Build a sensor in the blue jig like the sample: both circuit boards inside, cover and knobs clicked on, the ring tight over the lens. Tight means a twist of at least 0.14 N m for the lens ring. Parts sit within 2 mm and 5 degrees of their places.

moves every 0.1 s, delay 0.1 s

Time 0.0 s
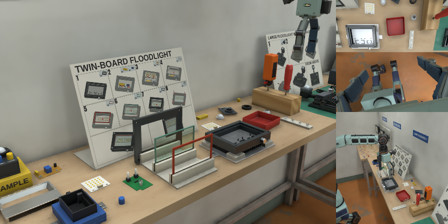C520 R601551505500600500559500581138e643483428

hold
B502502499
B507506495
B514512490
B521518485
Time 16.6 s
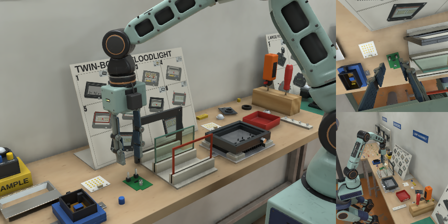C520 R470601441505600495573500568044e547495434

R501520504
R500520502
R500517500
R501511500
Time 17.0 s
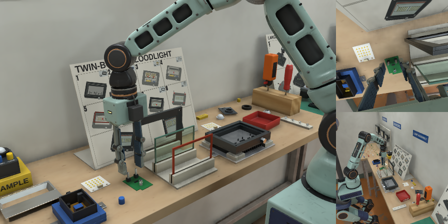C520 R471611443505600495572500569044e543498436

R500506500
R500502500
hold
hold
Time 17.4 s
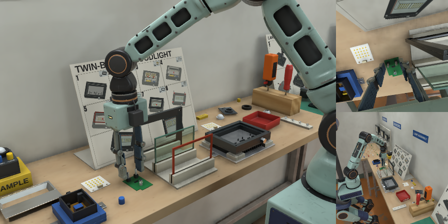C520 R471612443505600495572500569044e543498436

R500499500
hold
R500499500
R500499500500500500460
R500500500500500500460
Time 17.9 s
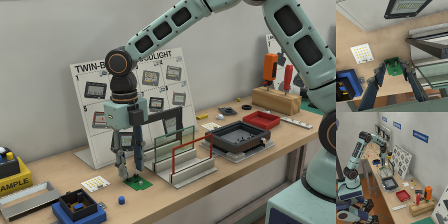C520 R471612443505600495572500569044e543498436

R500500500500500500460
R500500500500500500467
hold
hold
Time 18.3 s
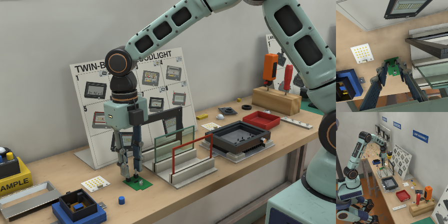C520 R471612443505600495572500569030e543498436

R500498500
R500490500
R499481499500498500500
R497478494500487500500
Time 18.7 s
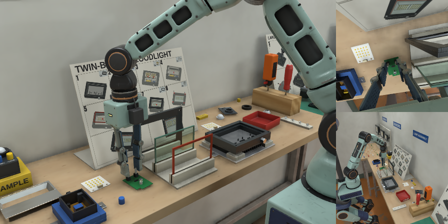C520 R471609443505600495572500569030e545496435

R494479489500475501500
R492483485501466501500
R491488483502462502500
R489489481501459502500
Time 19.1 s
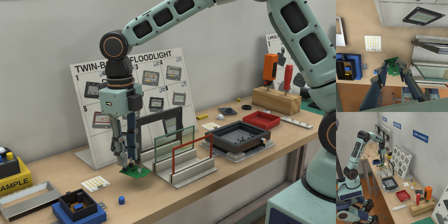C520 R468600438505600498539500592030e546495434

R490490482501459502500
R490492481501460501500
R490494480502460501500
R490496479502459501500
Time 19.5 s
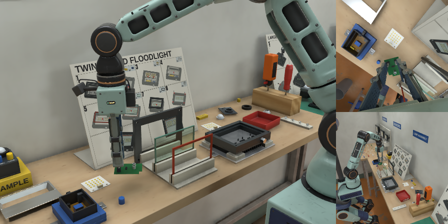C520 R464597430502600501485499599030e545496433

R491497479502459500500e494505503
R491497479503459499500
R491497479503459499500
R491498478503460499500
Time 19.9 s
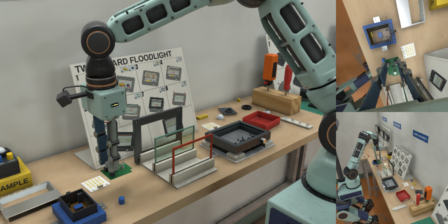C520 R459595420500600506424496565030e541499433

R490499479503460498500
R489500478503460497500
R490501479503460497500
R490501479504459497500
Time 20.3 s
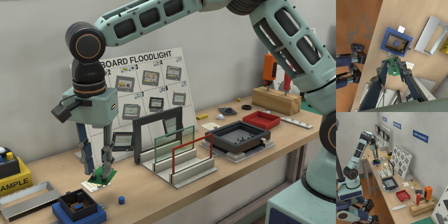C520 R455594412499599510401497517030e536502432

R490501479504459497500
R491502480504461497500
R492503483503464497500
R494508488502477498500
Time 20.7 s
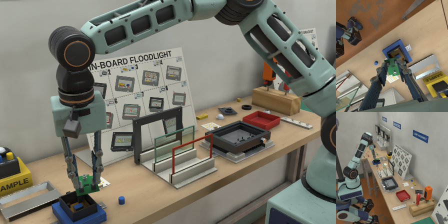C520 R451595403496599515410503457030e530506430

R496512494501490499500
R499509497
R500503499
hold
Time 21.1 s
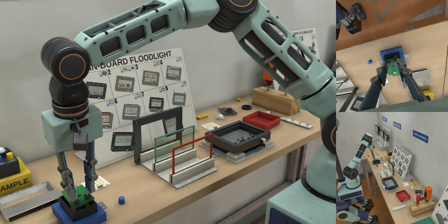C520 R449599399495599516422506437030e527509429

hold
R500501501
R499502501
R499504501
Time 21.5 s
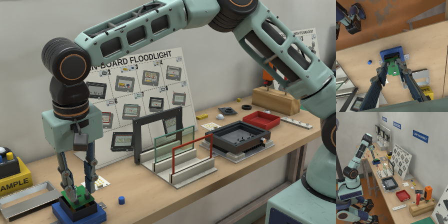C520 R449599399495599515422506438030e527509430

R500504500
R500503499
R500502499
R499501499
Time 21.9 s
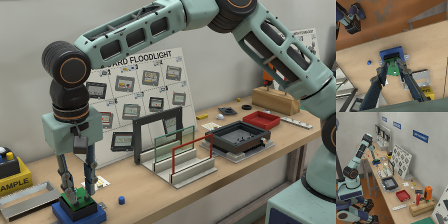C520 R449600399495599515422506438030e527510430

R499500499
R500501499498500502500
R501501500496500504500
R502500501497500503500
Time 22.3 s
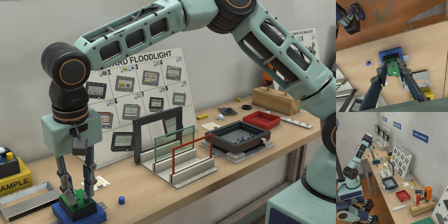C520 R449601399493599514422503438030e528508431

R502500500e503499506
R501502500498500499500
R500503502496500497500
R499503502496500496500
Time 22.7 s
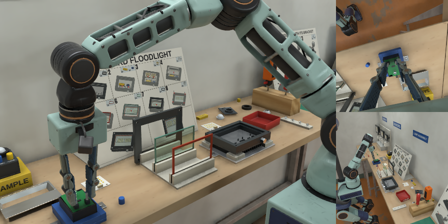C520 R449601399492599510422500438030e528509434

R499505501497500497500
R499505501498500498500
R499504501
R499504501499500500500
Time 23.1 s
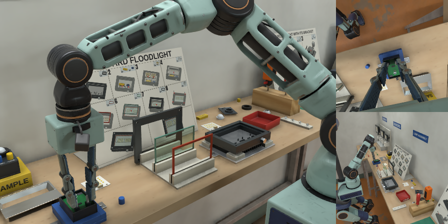C520 R449603400497600506422501437030e526512435

R500503500
hold
hold
R500501500500500500510
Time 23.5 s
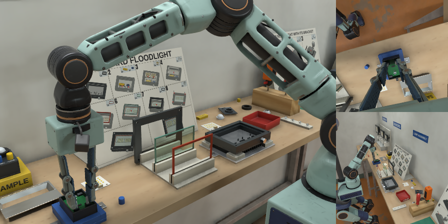C520 R449604400496600505422500437030e526512436

R500501500500500500507
R500501500
hold
R500494500
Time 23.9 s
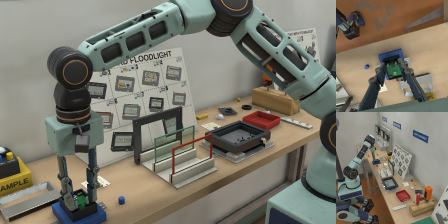C520 R449604400497600505422500437037e526512436

R500483500
R505474505500501500508
R513471514
R522475524500502500500
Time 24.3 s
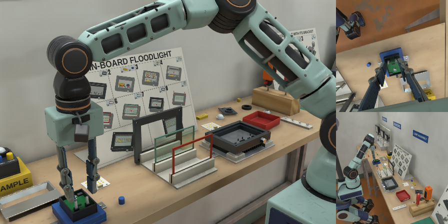C520 R450598401496600505422500438038e529509436

R531483533500503500500
R537489538501503500500
R538491540501504499500
R537490540500504499500
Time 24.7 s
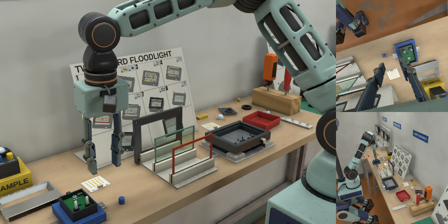C520 R462589414496600506419500441045e545498441

R537490540500503499500e543482505
R538491540501503499500
R538491540501504499500
R537491539500504499500
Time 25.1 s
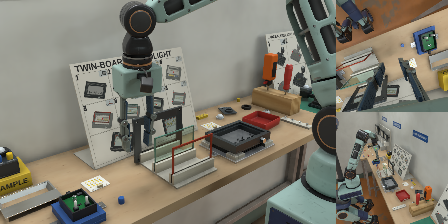C520 R479585432496600507416500445045e565489442

R536491539500503499500
R537492541501503499500
R536494542501504499500
R535497544501504499500
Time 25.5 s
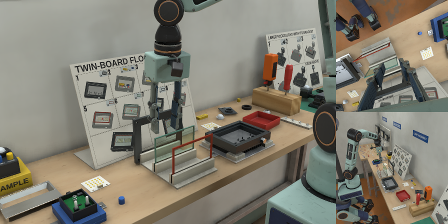C520 R496582449496600507414500450045e581483432

R534500544501503500500
R533501546501504500500
R532503546501504499500
R530505547501503499500e509502516
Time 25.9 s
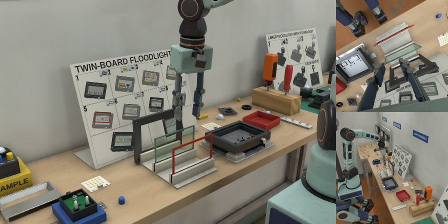C520 R511581468496600508411500455045e585481422

R529506546501503500500e512503522
R528506547501504500500
R526507547501504500500
R524509548501504500500
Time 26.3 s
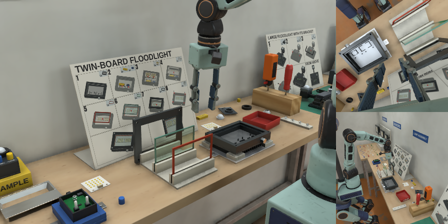C520 R525584491497600508408500460045e592483435

R523510550501504500500
R521511551501503500500
R519511550502503500500
R519512551502504500500
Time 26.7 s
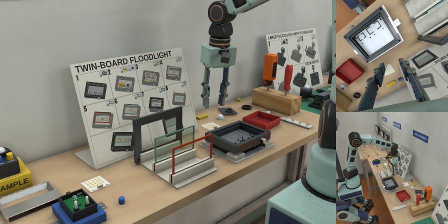C520 R536589513497600509406500465045e597489451

R519512551502504500500
R518511551501503500500
R518511550501503500500
R518511550502504500500
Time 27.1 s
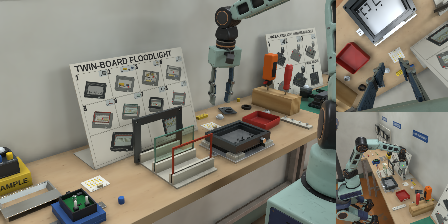C520 R543593533497600509405500469045e599497463

R519511551502504500500
R519511551502503501500
R518511550502503501500
R515511541502503500500
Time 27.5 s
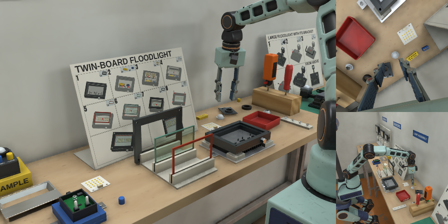C520 R553599558497599510403500475045e600512479

R509513527501502500500
R504511515501501500500
hold
hold
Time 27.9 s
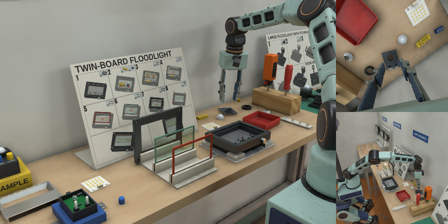C520 R557604568497599510403499478045e599518485

hold
hold
R502507500
R503514500501501500500
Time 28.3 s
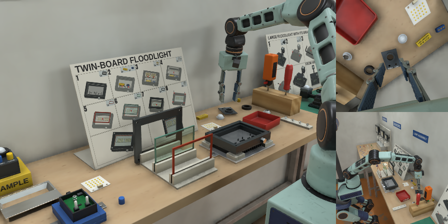C520 R557604569497599511403500478045e599518484

R503519500
R501519499
R500516500
R500512500e503506504
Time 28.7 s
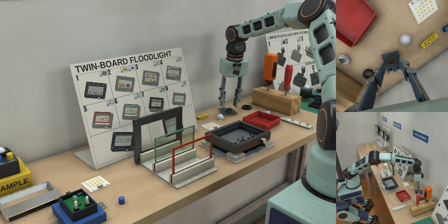C520 R558612568497599512402500479045e600520486

hold
R500501500
hold
R500500500
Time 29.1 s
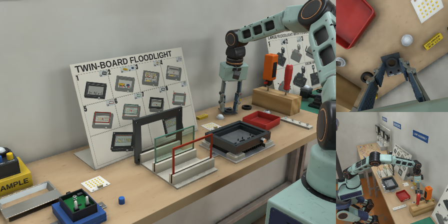C520 R558614569497599512402500479045e601521486

R500500500500500500460
R500500500500500500460
R500500500500500500460
R500500500500500500467
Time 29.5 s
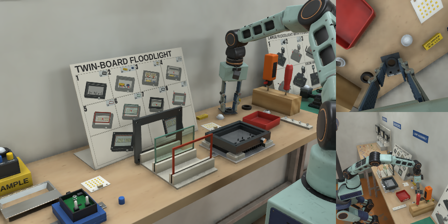C520 R558614568497599512402500479033e601521486

hold
hold
R500498500
R500490500
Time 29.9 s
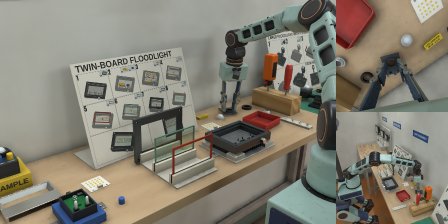C520 R558614568497599512402500479032e601521486

R499480497500501500500
R493473485499507500500
R486472471498513500500
R481474462498517500500
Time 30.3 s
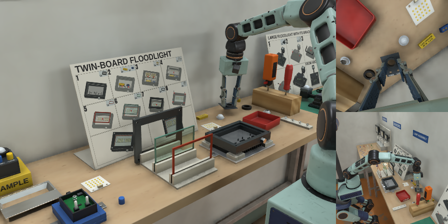C520 R557607566498599512401500483032e600516483

R479478458498519501500
R478478456498521501500
R478478455498521501500
R478479455497520501500
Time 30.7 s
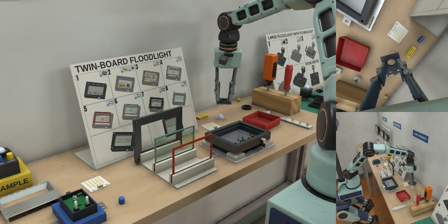C520 R548596548500599511401499511032e595503471

R478479457497520501500
R478479457497520501500
R478479455497520501500
R478479455497520501500
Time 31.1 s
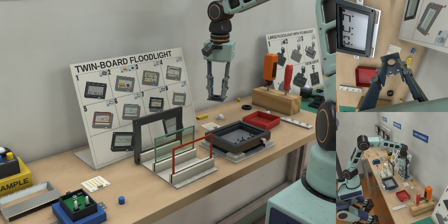C520 R538587529501600508409498541032e590493457

R478479456498520501500
R476480456498521501500
R476482456497520501500
R475485456497520501500
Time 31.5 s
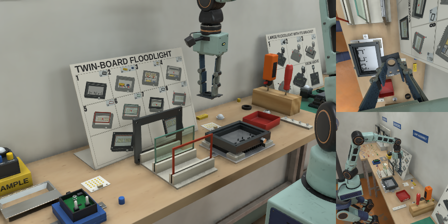C520 R527576507502600505429498571032e585485441

R473488456498521500500
R471492456498521500500
R471495457498520500500
R470496457498520500500
